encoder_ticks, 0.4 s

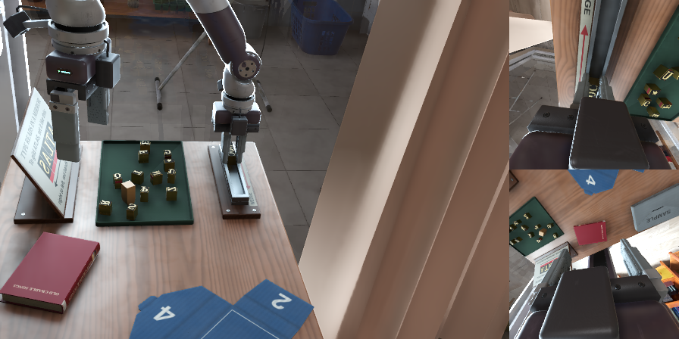R joints -30 15 19 114 0 31 30, 349 -23 1088, 0 0 -100, 0 -100 0, 94. L joints 25 78 12 56 -1 33 -97, 506 401 827, 0 0 -100, -95 -31 0, 20. Torso joints 837. Base. Camera 619 -662 1485, -5 84 -54, 99 13 12
1708,2223,2265,3346,2047,2406,2388,94,2335,2934,2187,2691,2041,2427,946,20,837,0,0,2048

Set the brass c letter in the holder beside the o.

1708,2223,2265,3346,2047,2406,2388,94,2336,2938,2184,2687,2042,2430,945,30,837,0,0,2048
